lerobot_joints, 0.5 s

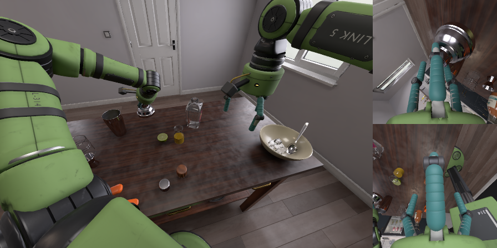R joints 121 2 -96 67 -59 98 -115, 466 42 305, 0 0 -100, 0 -100 0, 102. L joints -27 129 10 109 71 -71 24, 479 515 197, 26 66 -71, -25 -66 -71, 47. Torso joints 790. Camera 122 43 545, 63 38 -67, 51 -86 0
{"right_j1.pos": 121.4, "right_j2.pos": 2.2, "right_j3.pos": -96.3, "right_j4.pos": 67.4, "right_j5.pos": -59.1, "right_j6.pos": 97.6, "right_j7.pos": -114.5, "right_grip.pos": 100, "left_j1.pos": -27.4, "left_j2.pos": 128.9, "left_j3.pos": 10.0, "left_j4.pos": 109.3, "left_j5.pos": 70.6, "left_j6.pos": -71.4, "left_j7.pos": 24.3, "left_grip.pos": 46, "t1.pos": 789.8}

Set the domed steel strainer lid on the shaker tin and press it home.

{"right_j1.pos": 121.4, "right_j2.pos": 2.3, "right_j3.pos": -96.3, "right_j4.pos": 67.4, "right_j5.pos": -59.1, "right_j6.pos": 97.6, "right_j7.pos": -114.5, "right_grip.pos": 100, "left_j1.pos": -12.2, "left_j2.pos": 121.7, "left_j3.pos": -0.2, "left_j4.pos": 100.4, "left_j5.pos": 72.3, "left_j6.pos": -74.3, "left_j7.pos": 9.4, "left_grip.pos": 7, "t1.pos": 789.8}
